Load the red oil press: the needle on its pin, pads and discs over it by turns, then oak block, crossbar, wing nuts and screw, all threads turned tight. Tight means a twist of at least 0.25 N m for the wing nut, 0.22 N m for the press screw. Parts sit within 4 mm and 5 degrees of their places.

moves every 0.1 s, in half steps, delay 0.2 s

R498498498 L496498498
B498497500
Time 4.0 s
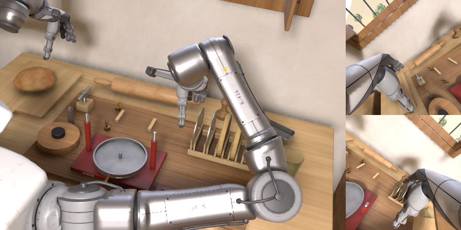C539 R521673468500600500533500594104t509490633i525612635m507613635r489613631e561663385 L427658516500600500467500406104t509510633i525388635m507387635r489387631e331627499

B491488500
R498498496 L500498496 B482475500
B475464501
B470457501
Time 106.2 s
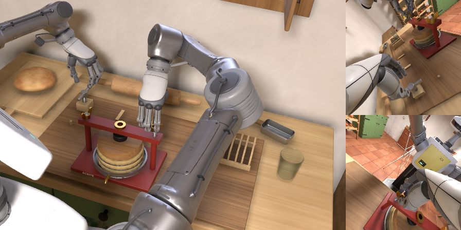C539 R501686465497600496480495402008t517539633i526563635m506564635r488559631e540627419 L438703539500600500405500532036t514476634i525423635m507423635r488422631e372647474

Rt500525489
Rt500525489
R500500498502500498500t500525489r501498499
R498504498505498492500t500525490
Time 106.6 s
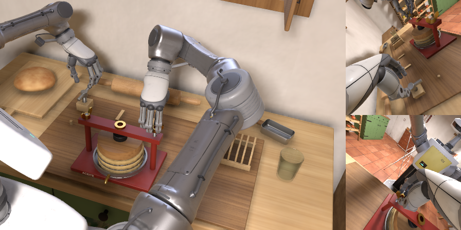C539 R501686465498600495480495402008t517539633i526563635m506564635r488559631e540627419 L438703539500600500405500532036t514476634i525423635m507423635r488422631e372647474

R498506498505498492500t500525490
R498508498502500496500t499525490
R500510498t499522492i496483493m501491496
R502510496t498516494i496487495m501493497
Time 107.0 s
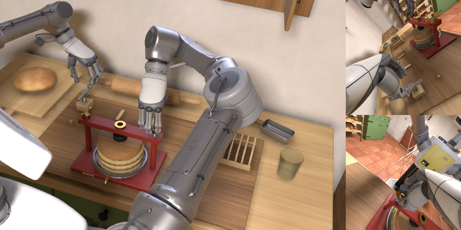C539 R500688465502600498481498402008t517538633i526562635m506564635r489559631e539627419 L438703539500600500405500532036t514476634i525423635m507423635r488422631e372647475

R500510496t498517494
R500510498t498517494
R500506498500508500500t498517494r500499500
R500498498500500500500t499521492i498485494
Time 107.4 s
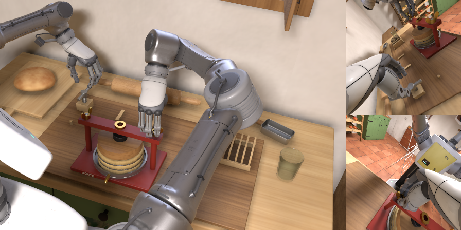C539 R500690465502600497481498402010t516537634i525563635m507564635r489558631e540628419 L438703539500600500405500532036t514476634i525423635m507423635r488422631e372647474

R500498498t499523492i498484494
Rt499522492m500492497
Rt498522492
Rt498522491m499492496
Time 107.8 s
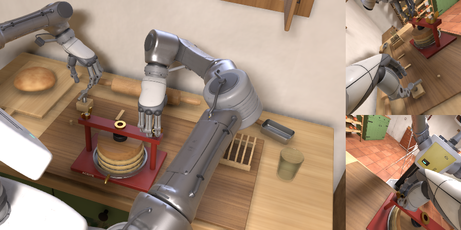C539 R500690465502600497481497402009t516538634i526562635m507564635r489558631e539628419 L438703539500600500405500532036t514476634i525423635m507423635r488422631e372647475

Rt499522491
R500498496502504500500t498517494i496488495m500493497
R500498496502518500500t498517494
R500498496500532500500t498517494
R502500496500538500500t498518493
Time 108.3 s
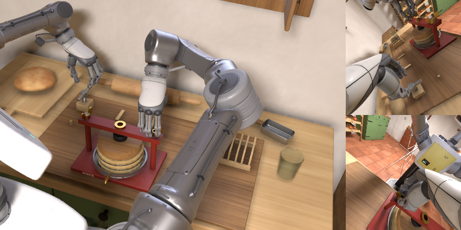C539 R500690465502600498478498403009t516537634i526562635m507564635r489558631e541628419 L438703539500600500405500532036t514476634i525423635m507423635r488422631e372647475

R502500496500540502500t498519493i497487495
R502498496500540502500t498521492i497486494
R500498496500536500500t499524491i497484494m500492497
R500498496502520500500t499527489i497483493m500492496
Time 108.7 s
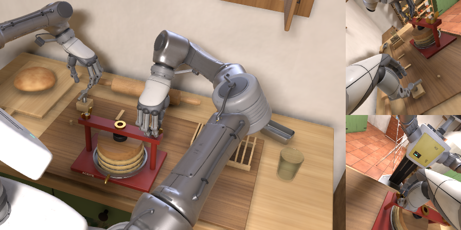C539 R501690465501600497451497413010t516537634i525562635m507563635r489558631e546629415 L438703539500600500405500532036t514476634i525423635m507423635r488422631e372647474

R500498498502506500500t499527489
Rt499527489
Rt499527489m499491496r500498499
Rt499526489
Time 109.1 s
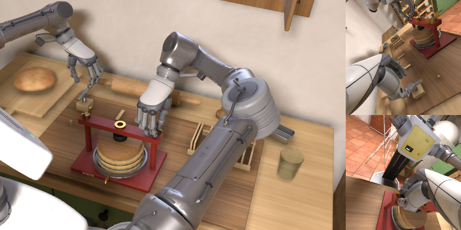C539 R501690465501600497440498420010t516537634i525562635m507564635r489558631e548629414 L438703539500600500405500532036t514476634i525423635m507423635r488422631e372647474

Rt499525490
R500500496500504500500t499512496i499492497m500496498r500499500
R500500496500508500500t500499500i501500500m501500500r500501500
R500498498500508500500i500501500m501501500
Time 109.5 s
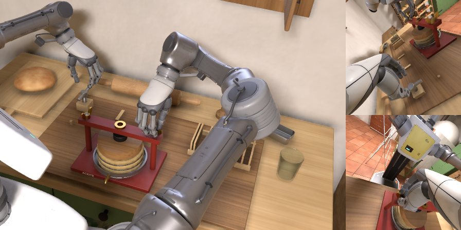C539 R501690465501600497440498420009t516537634i525562635m506563635r488558631e548629414 L438703539500600500405500532036t514476634i525423635m507423635r488422631e372647475

Rm500502500r500502500
Rt500500499i499501500
Rt500499500i499501500m500502500r500502500
Rt499495500i499505499m500505500r501505500
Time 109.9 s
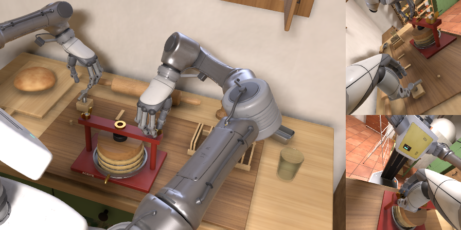C539 R501690465501600496437498423014t516535634i525565636m506565635r488560631e549629413 L438703539500600500405500532036t514476634i525423635m507423635r488422631e372647474

Rt499492500i499510499m500508500r501509499
R503494488504508500500t498490500i500514499m500510500r501516500
R508488479506518500500t499491500m500509500r500516500
R506486466506518500500i501504500
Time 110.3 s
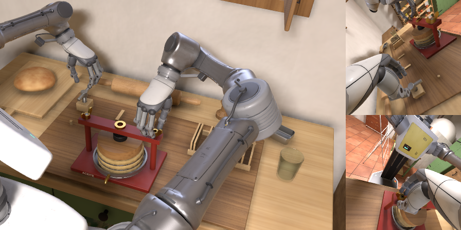C539 R501690465501600497435498424031t515527634i524575635m506574635r489570631e550629412 L438704539500600500405500532036t514476634i525423635m507423635r488422631e372647474

R501492458
R487498455500500502500e513490483
R473500458
R460500471500496500500t500503500
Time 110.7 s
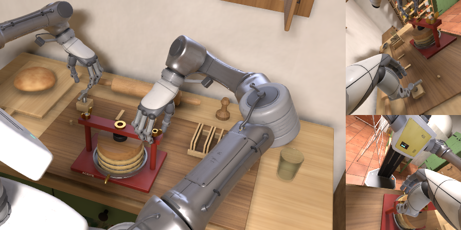C539 R501688457500600500430500429044t513519634i525579635m506579635r489581631e556625405 L438703539500600500405500532036t514476634i525423635m507423635r488422631e372647474

R451498490t501505500
R455498515t501506500
R467498536498496502500t501505500
R491500545
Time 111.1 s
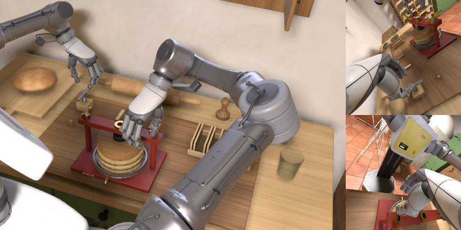C539 R491688456500600500431500428040t514523634i525579635m506579635r489581631e553624407 L438703539500600500405500532036t514476634i525423635m507423635r488422631e372647475

R517500545500496500500
R538500529t499497501
R550500506502498500500t499495501
R549500482502498500500t499494501
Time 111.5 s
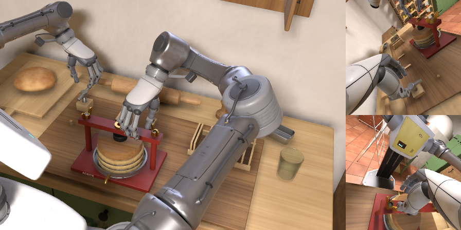C539 R494688464500600499433499426035t515528634i525579635m506579635r489581631e549627412 L438704539500600500405500532036t514476634i525423635m507423635r488422631e372647475

R539500461500496500500t499494500
R516500449t499496500
R490498449500498500500
R469498462500498500500t500503500e498490496
